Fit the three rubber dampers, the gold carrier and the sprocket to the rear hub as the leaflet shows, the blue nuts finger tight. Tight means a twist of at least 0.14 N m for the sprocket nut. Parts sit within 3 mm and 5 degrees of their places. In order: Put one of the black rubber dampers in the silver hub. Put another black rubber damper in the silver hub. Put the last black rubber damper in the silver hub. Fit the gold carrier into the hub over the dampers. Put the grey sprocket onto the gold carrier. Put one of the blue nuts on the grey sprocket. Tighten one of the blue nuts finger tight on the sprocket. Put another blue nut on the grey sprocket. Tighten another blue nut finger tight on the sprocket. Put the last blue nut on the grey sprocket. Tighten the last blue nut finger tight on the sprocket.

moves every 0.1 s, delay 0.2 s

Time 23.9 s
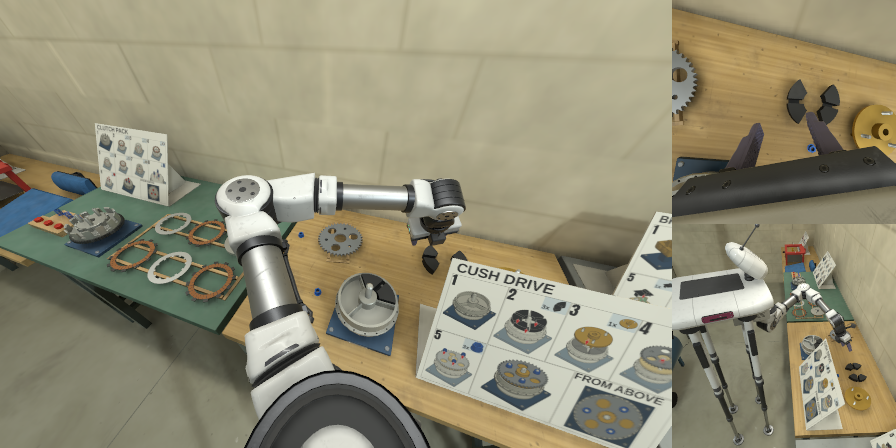C543 R566619360519592535598479501060e465563327

R523539515485514511500
R518539512491510506500
R509532507497505502500
R503520503500502500500
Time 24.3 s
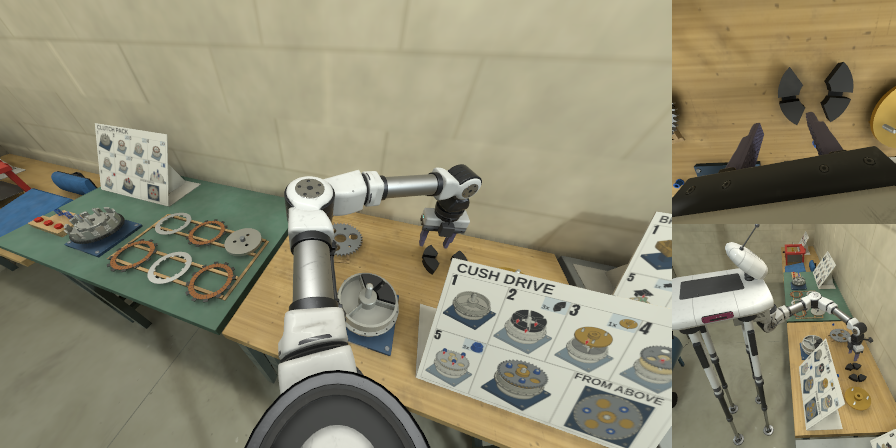C543 R577632366502600504599499484060e490570334

R500509501
hold
hold
hold
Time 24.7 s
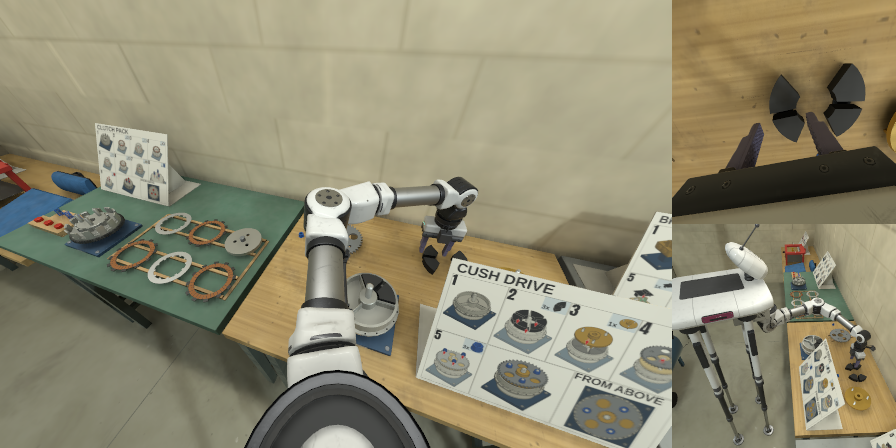C543 R579642368500600500598500479060e496575335

R501508502501500500493
R501516502501500500492
R501517501
R500513501
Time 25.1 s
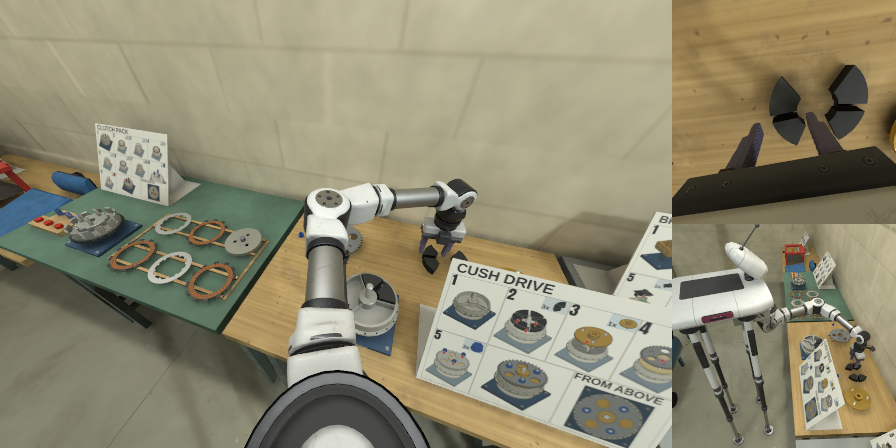C543 R579644369500600501598501479058e496576336

R500507501
hold
hold
R500500499500500500474
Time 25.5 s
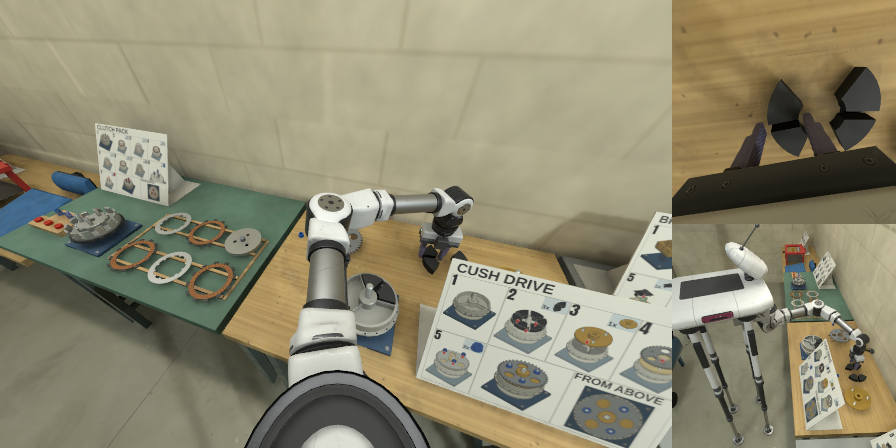C543 R580649369500600502598501479052e496578336

hold
R500500500
hold
hold
hold
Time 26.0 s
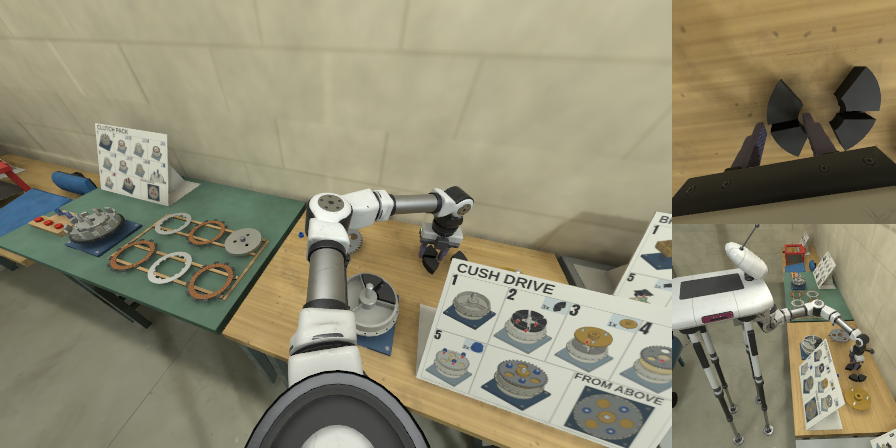C543 R580649369500600502598501479044e496578336

hold
hold
R494490496500501499500
R486478491
R475469485500501500500
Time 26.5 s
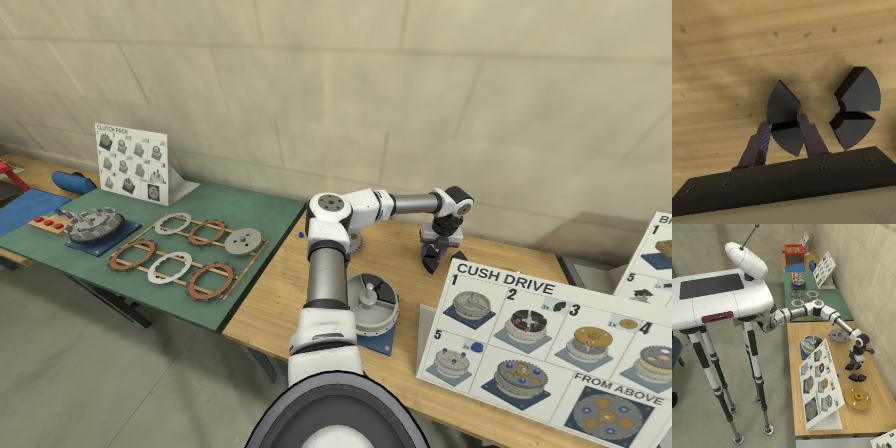C543 R579649368500600502598501479040e496578336

R466465479
R460463476499502500500
R457464475499502500500e453481485
R456465473499502501500e453484482
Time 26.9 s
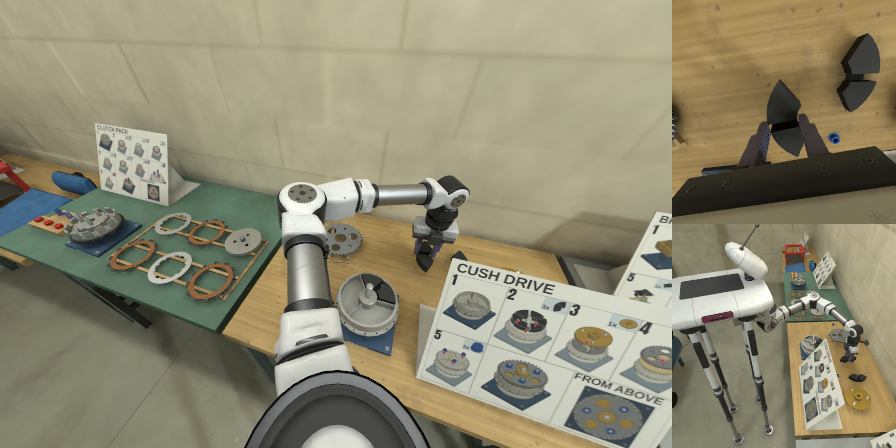C543 R567635361500600502597500477040e484571334

R456466473499502501500
R455467473499503500500
R454468472
R454469471499502500500
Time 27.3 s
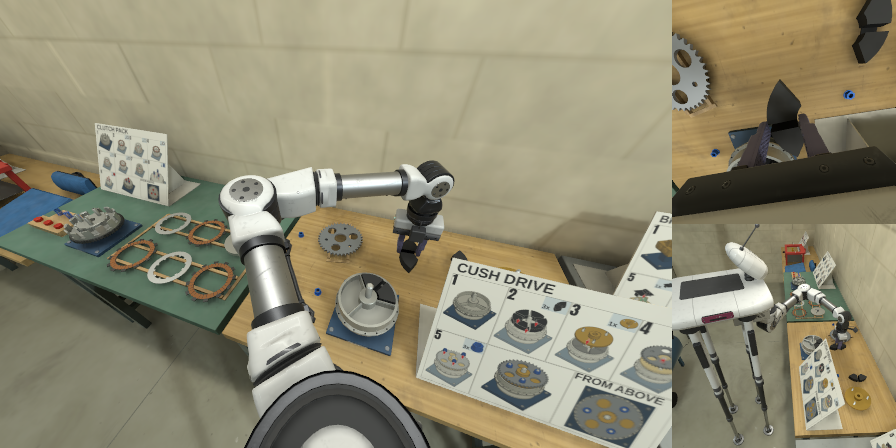C543 R548620349500600502597500474040e464563326

R453471471499502501500
R452473471499503501500
R453477471
R457485473499502500500e464505461
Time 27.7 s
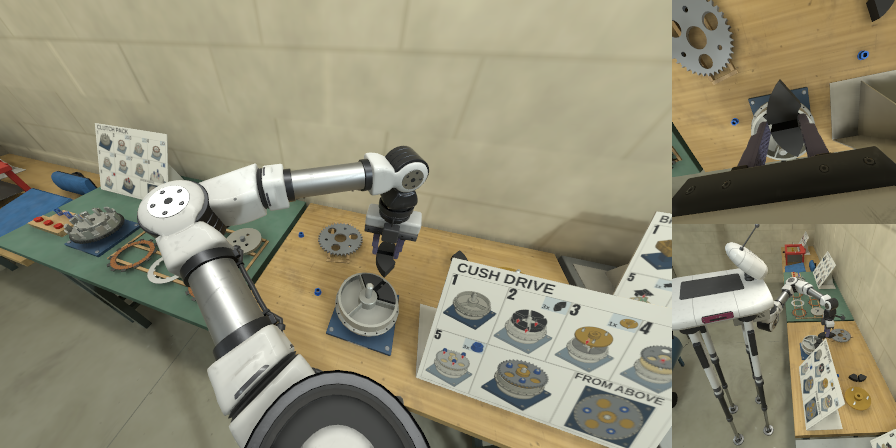C543 R528608337500600502596501471040e444557312

R463495478500502500500
R476506486
R488515492
R496521497
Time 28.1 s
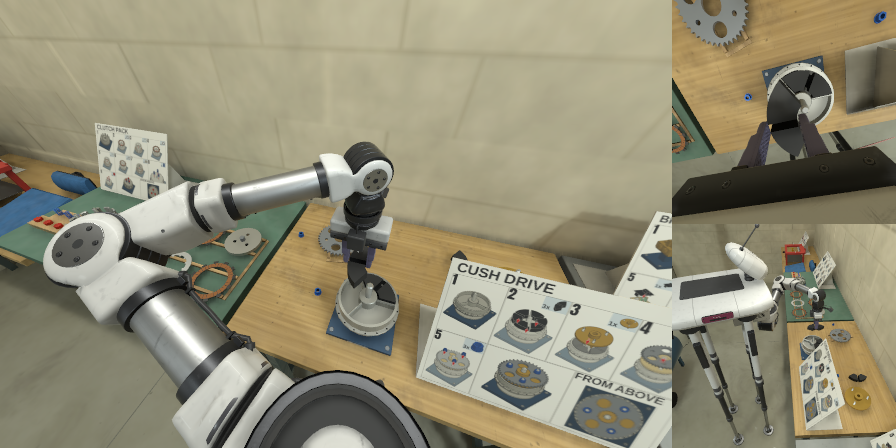C543 R511603326500600502595501468040e429558295

R499522500
R499522500
R500521500
R500519500
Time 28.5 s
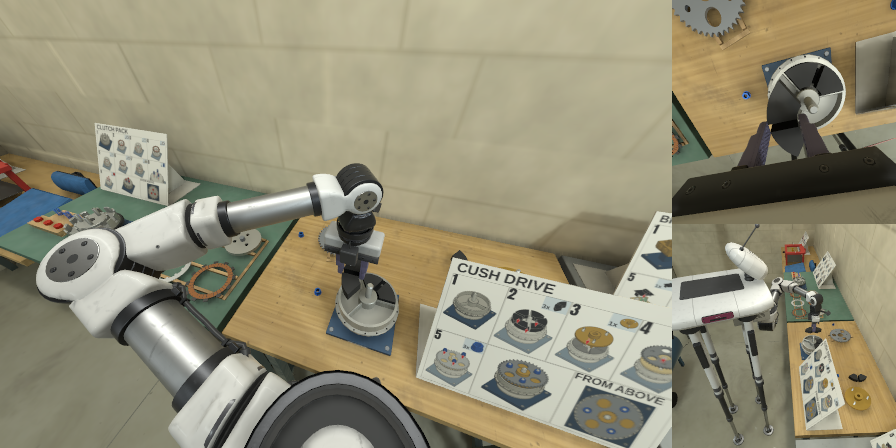C543 R509612325500600501595501468040e426562292

R500517500
R500515500
R500513500
R500508500
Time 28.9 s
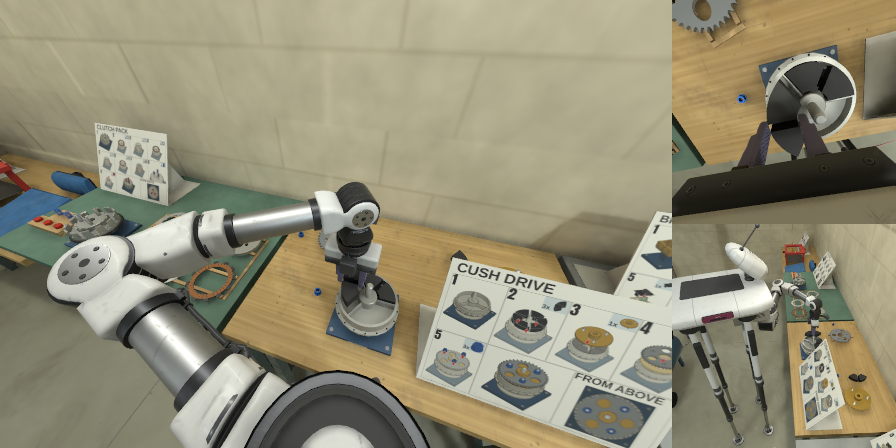C543 R509620325500600501595501468040e425566292

hold
hold
hold
R500501500
R501503500
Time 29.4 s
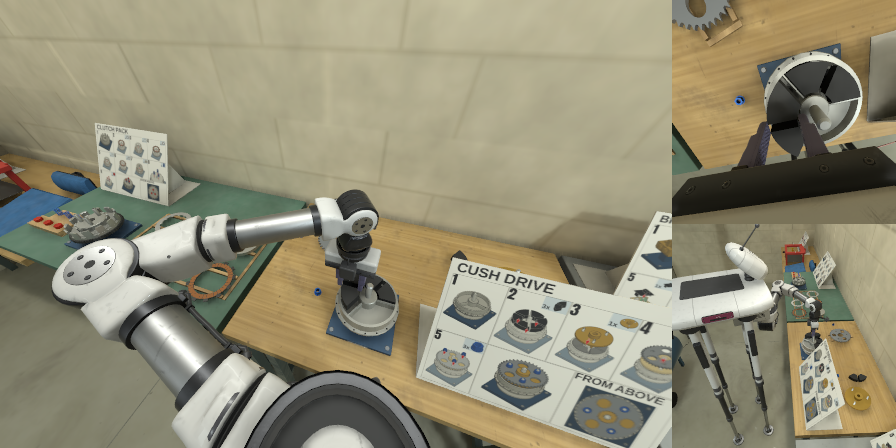C543 R509623325500600502595501468040e425568292

R501505499
R501505499
R500505500
R500505500
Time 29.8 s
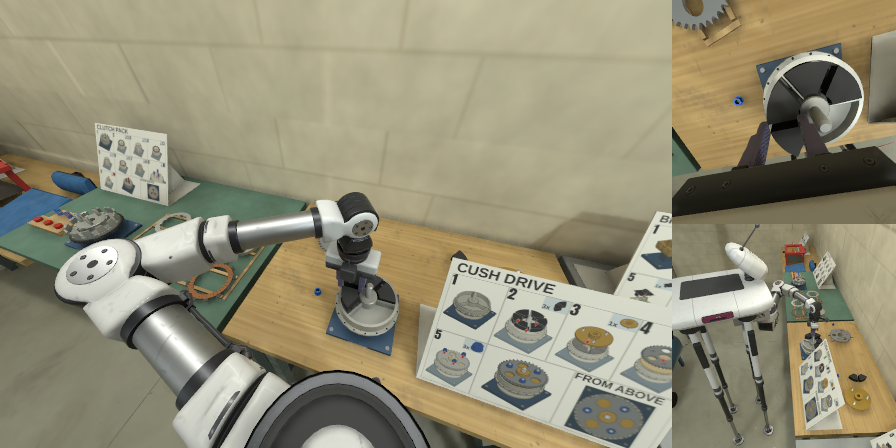C543 R510625325500600502595501468040e425568293

R500505500
R500504500
R500504500
R500505500
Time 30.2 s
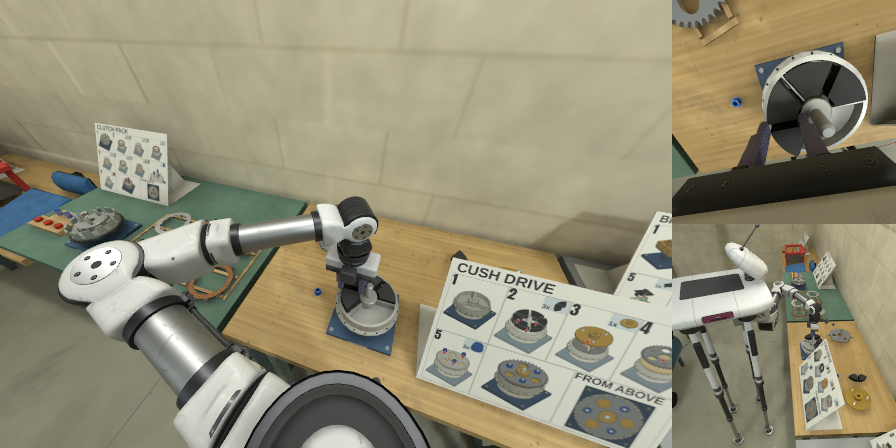C543 R510627325500600502595501468040e425569293

R500504500
hold
R500500500
hold
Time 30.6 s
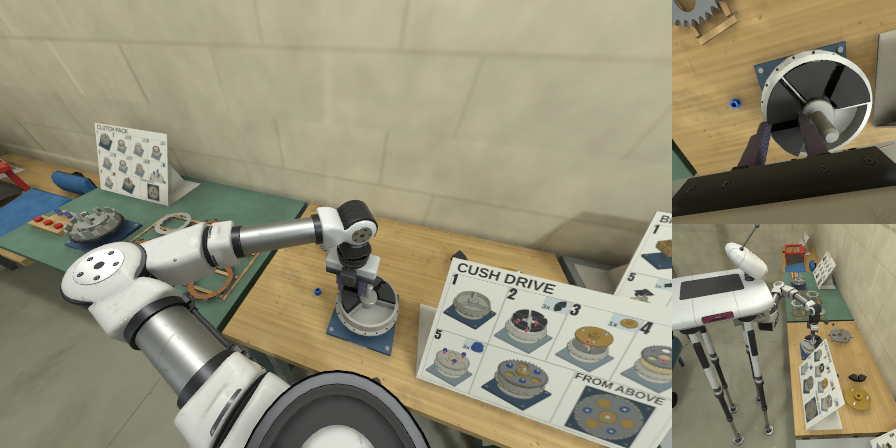C543 R510629325500600502595501468040e425570293

hold
R500500500499501500510
R500500500499501500504
R500493500500500500500
R500480500e501492499
R502466499e503486500
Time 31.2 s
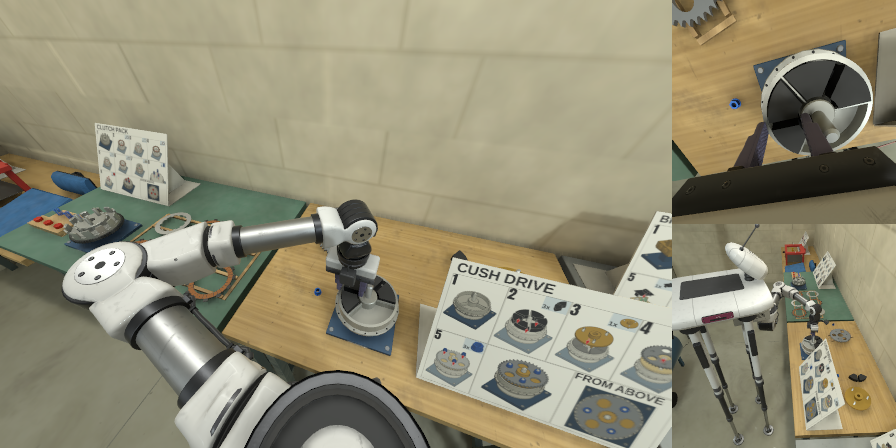C543 R509629325500600501594501467049e425570293

R501460500e502483499
R504464506500500500500e506483504
R512476516501500500500e513487515
R522487527506501499500
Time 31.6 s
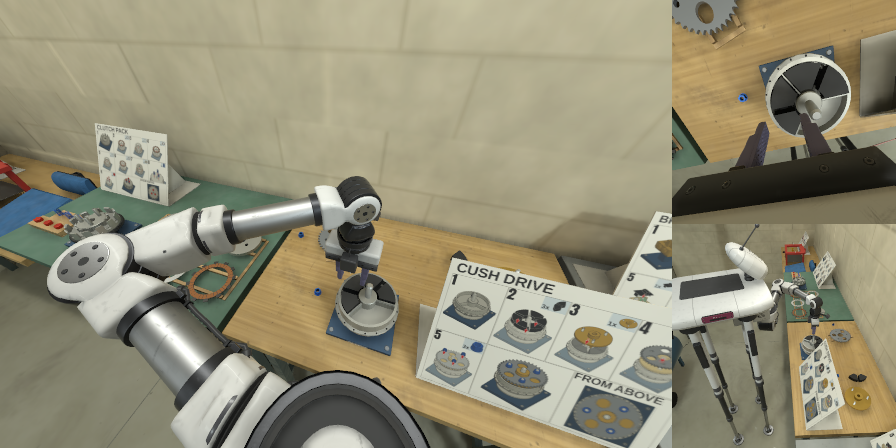C543 R510615325500600501594501467044e425565293

R533495538516501497500
R538500543523501494504
R539502541528501491500
R541503538529502489508
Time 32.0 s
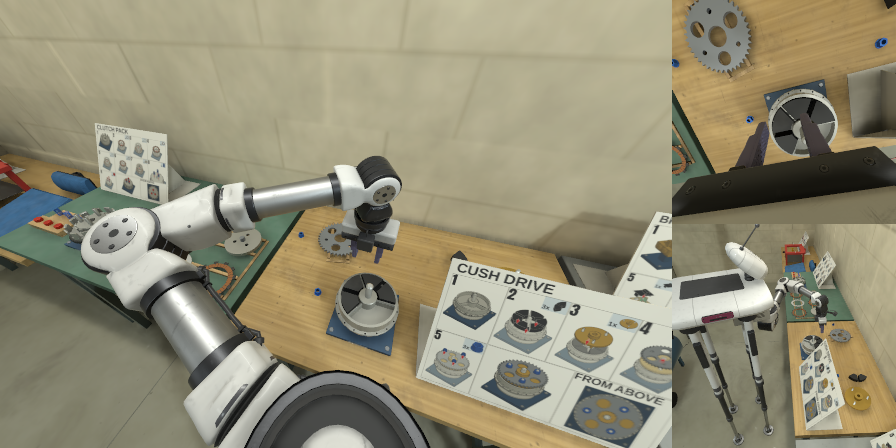C543 R521609338503599517594503466044e432560300

R548505537527503488500
R555508535521503488504
R559512530512503490500
R561516524502504493504
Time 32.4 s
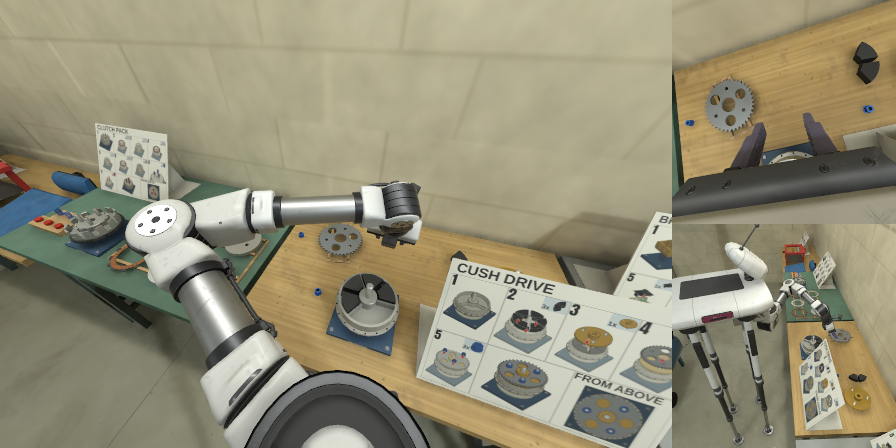C543 R540611355518583552593502464056e439563309

R562519518495504497500
R559522512488503502500
R555524505479503508500
R551524499474502512500
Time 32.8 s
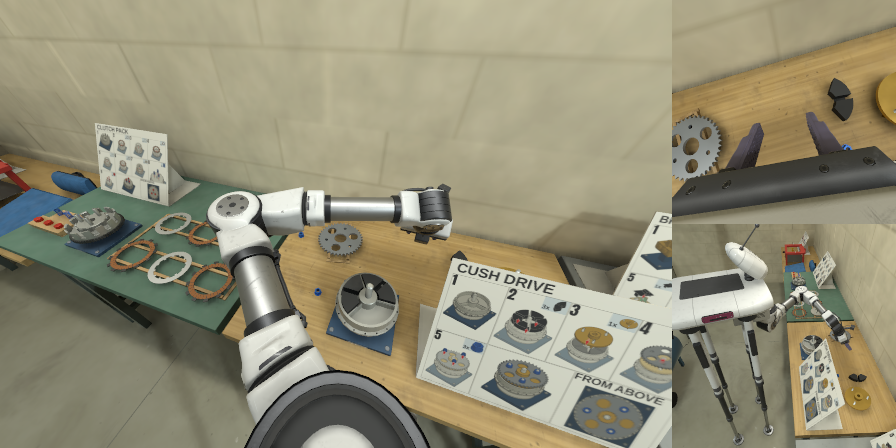C543 R566618365527582551591495460060e457570324

R549524494474502515500
R547526491477502515500
R546530490482501512500
R539530492488501509500
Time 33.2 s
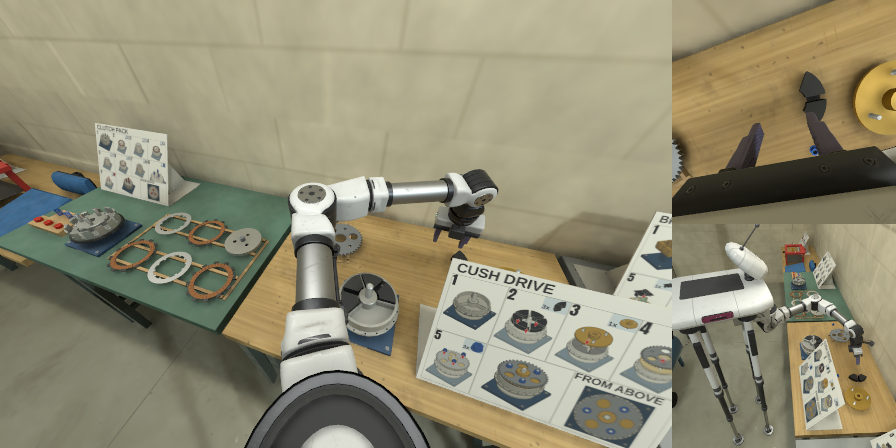C543 R588628364511598516591497459060e489572335

R525527496
R512519499499500501500
R503509500
hold
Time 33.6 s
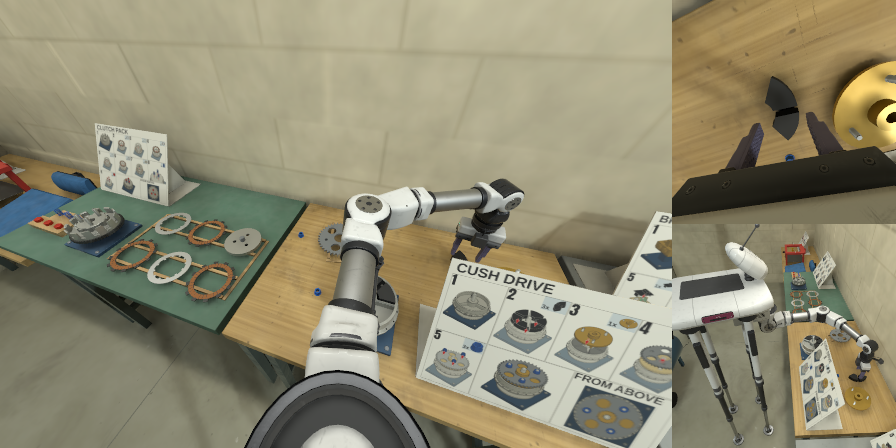C543 R602640362500600501591501458060e515578334

hold
hold
hold
R501509501501500500493
R501517501501500500492
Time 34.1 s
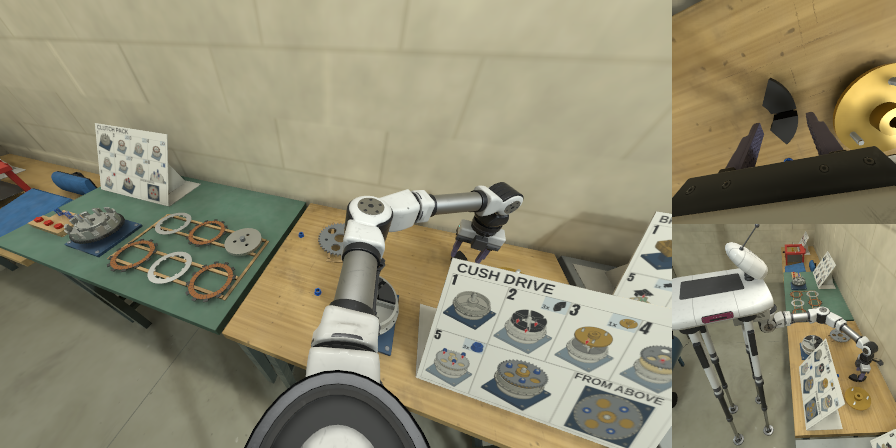C543 R603641361500600501591500458060e517579334

R501519500
R500515500
hold
R500502500
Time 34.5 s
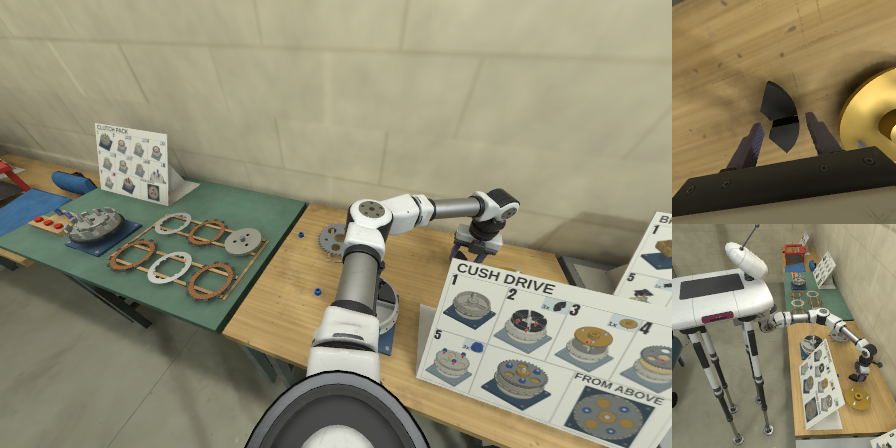C543 R603647362500600502591501458052e517582334

R500500500500500499474
hold
hold
hold
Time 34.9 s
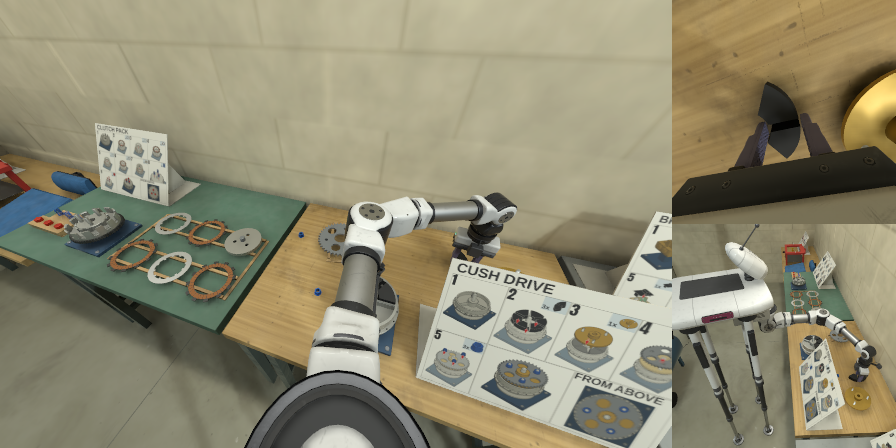C543 R603649362501600502591500458042e517583334

hold
hold
R492491500500502501500
R481480500500505501500
R467472499500508500500e463490504
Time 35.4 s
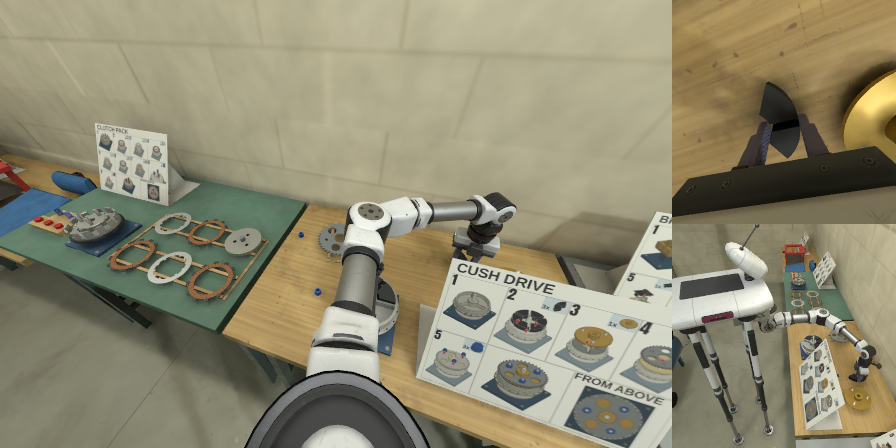C543 R603649362501600502591500458040e517583334

R456469496499511500500e453489503
R449468493499513500500e447483500
R447468489499514500500e445481496
R447469485499515500500e448485493
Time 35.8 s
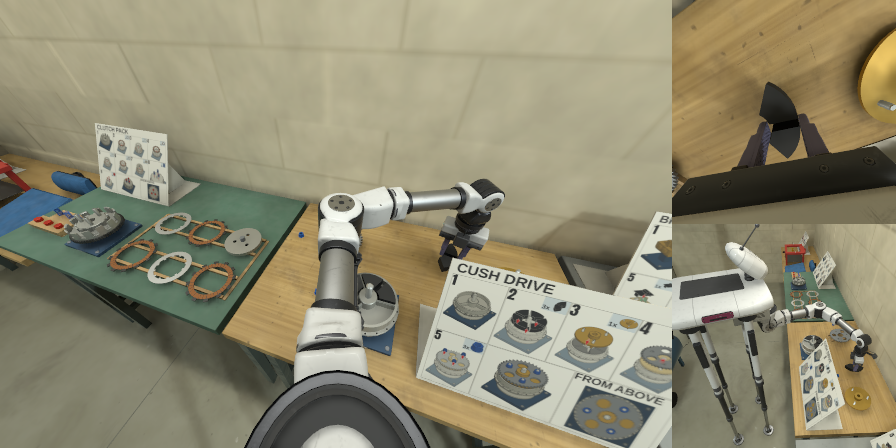C543 R587637361501600502584501446040e503579336

R448469482499515501500e448485489
R449469479499516501500e450486486
R451470475499516501500e452488483
R453471470500516500500
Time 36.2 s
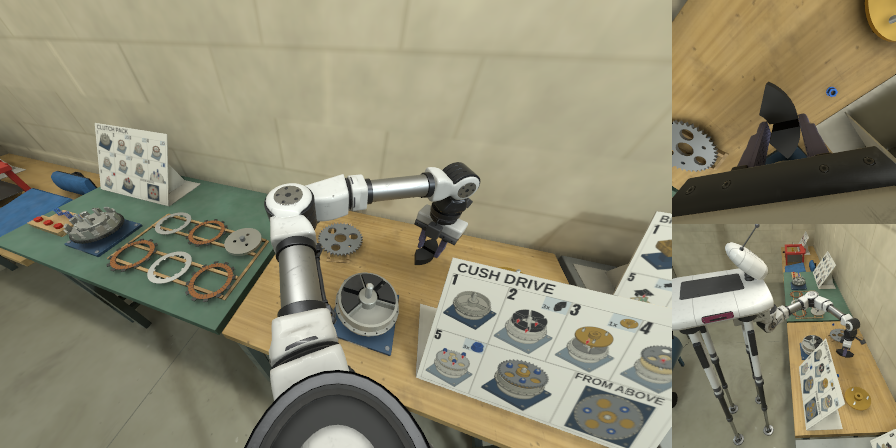C543 R565623354501600502570501429040e479571333

R454472466499516500500
R456473462499516501500
R459475459499516501500e461484472
R462478455499516501500e462480468
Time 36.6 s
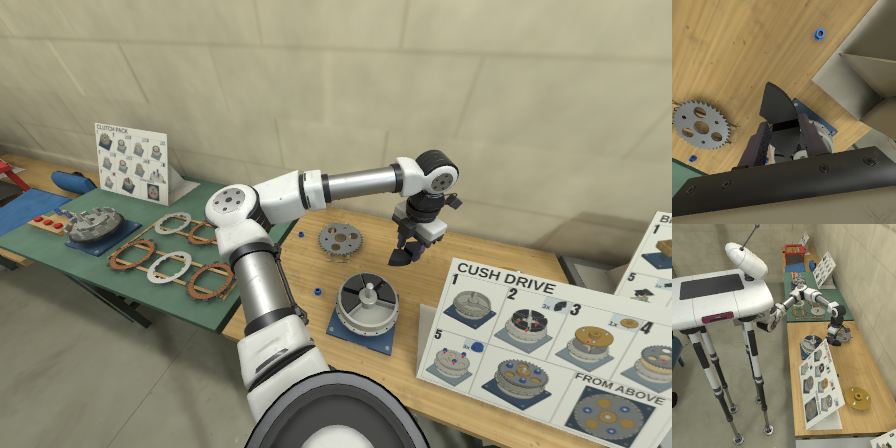C543 R544611340501600502551501414040e458566324

R465482452499516500500e466488468
R470489454499514500500e470501473
R477497460499512500500e476498475
R485507472499508501500e483489478
